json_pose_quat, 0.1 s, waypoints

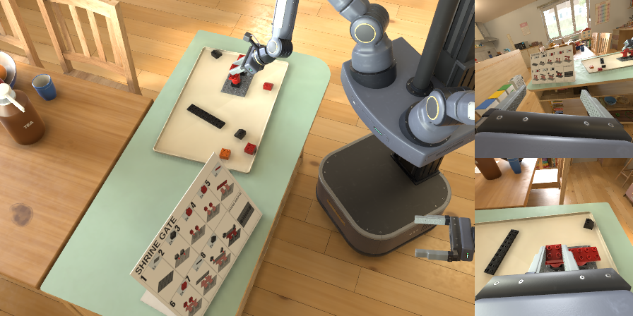R 464 -423 823, 53 -55 -65, -72 -69 0, 31. L 385 479 986, 78 -61 -16, -62 -71 -33, 110. Base. Camera 979 804 2220, -20 -52 -83, -89 46 -7
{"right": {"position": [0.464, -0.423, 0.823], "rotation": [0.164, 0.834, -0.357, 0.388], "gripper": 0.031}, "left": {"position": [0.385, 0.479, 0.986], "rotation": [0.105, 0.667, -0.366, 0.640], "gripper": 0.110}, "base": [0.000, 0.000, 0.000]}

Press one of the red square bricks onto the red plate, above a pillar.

{"right": {"position": [0.464, -0.422, 0.818], "rotation": [0.162, 0.834, -0.355, 0.389], "gripper": 0.000}, "left": {"position": [0.384, 0.480, 0.986]}}
